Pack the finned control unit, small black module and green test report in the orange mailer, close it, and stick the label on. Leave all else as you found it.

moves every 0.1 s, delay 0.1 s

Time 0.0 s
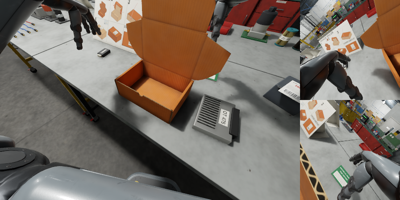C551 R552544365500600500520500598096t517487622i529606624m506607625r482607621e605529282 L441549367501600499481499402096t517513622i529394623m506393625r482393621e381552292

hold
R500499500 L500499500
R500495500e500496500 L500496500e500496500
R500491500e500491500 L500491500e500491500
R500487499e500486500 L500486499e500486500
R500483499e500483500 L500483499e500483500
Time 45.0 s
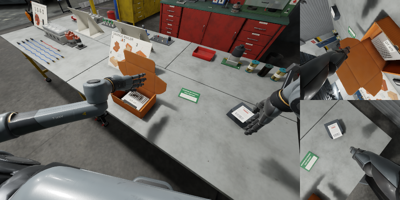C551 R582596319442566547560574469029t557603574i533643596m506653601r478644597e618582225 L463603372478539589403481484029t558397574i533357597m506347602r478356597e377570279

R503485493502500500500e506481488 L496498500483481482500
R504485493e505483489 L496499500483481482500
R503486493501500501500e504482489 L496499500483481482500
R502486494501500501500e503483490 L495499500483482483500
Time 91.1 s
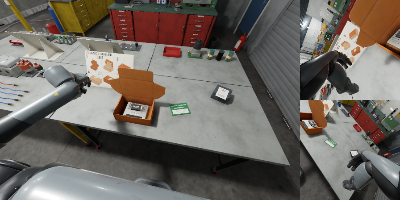C551 R630579304503597478489522597040t517518623i526575625m506575625r485575621e621564212 L403621370466594507481500402063t516493624i527414625m506414625r484414621e375577262

R500505500e500505500 L500505500e500505500
R500512500e500513500 L500512500e500512500
R500520500e500519500 L500519500e500519500
R500525500e499523499 L500525500e500523500
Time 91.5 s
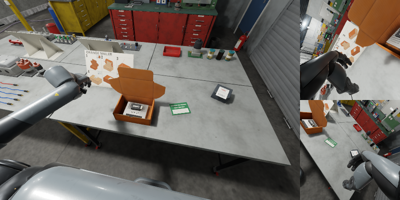C551 R630579304503597478489522597040t517518623i526575625m506575625r485575621e621565212 L403621370466594507481500402063t516493624i527414625m506414625r484414621e375577262

R500526500e499524499 L500526500e501524500
R500523500e500522499 L500523500e501522500
R500519500e500520500 L500519500e500520500
R500520500e500521500 L500521500e500520500
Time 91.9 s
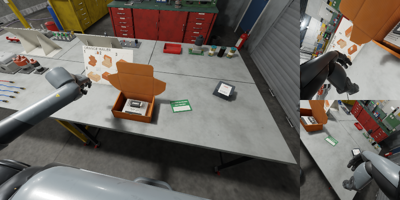C551 R630581304503597478489522597040t517518623i526575625m506575625r485575621e621565212 L403623370466594507481500402063t516493624i527414624m506414625r484414621e375578262

R500520500e500520500 L500520500e500520500
R500519500e500519500 L500519500e500519500
R500518500e500519500 L500518500e500519500
R500518500e500519500 L500518500e500519500
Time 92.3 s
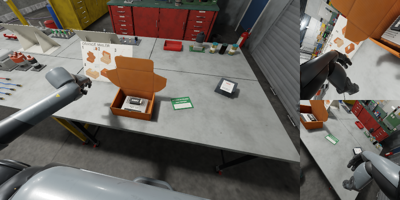C551 R630581304503597478489522597040t517518623i526575625m506575625r485575621e621566212 L403623370466594507481500402063t516493624i527414625m506414625r484414621e375579262

R500516500e500518500 L500515500e499518500
R500510500e501513501 L500509500e499513500
hold
hold
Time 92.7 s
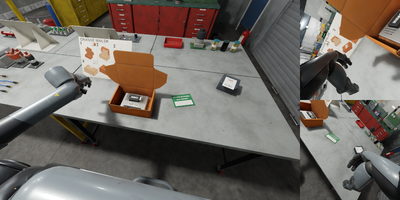C551 R630579304503597478489522597040t517518623i526575625m506575625r485575621e621565212 L403621370466594507481500402063t516493624i527414625m506414625r484414621e375577262

hold
hold
hold
R489507511501503504500
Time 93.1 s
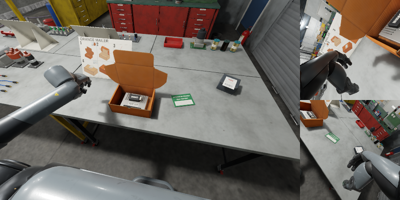C551 R630579304503597478489522597040t517518623i526575625m506575625r485575621e621565212 L403621370466594507481500402063t516493624i527414625m506414625r484414621e375577262

R478514524502507508500
R471519533502509510500
R467522537502510512500
R465524539503510512500
